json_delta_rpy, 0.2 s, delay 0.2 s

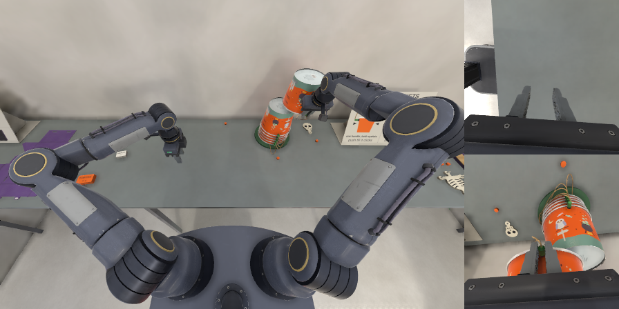R 639 -342 265, 39 0 -92, 1 100 0, 11. L 453 223 192, 0 0 -100, 100 0 0, 36. Base. Head 0 54. Camera 47 0 776, 58 0 -81, 0 -100 0

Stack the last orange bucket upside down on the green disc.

{"right": {"position": {"x": -0.1, "y": 34.6, "z": -5.6}, "grip": 0.00}, "left": {"position": {"x": -0.4, "y": 0.2, "z": 0.2}}}
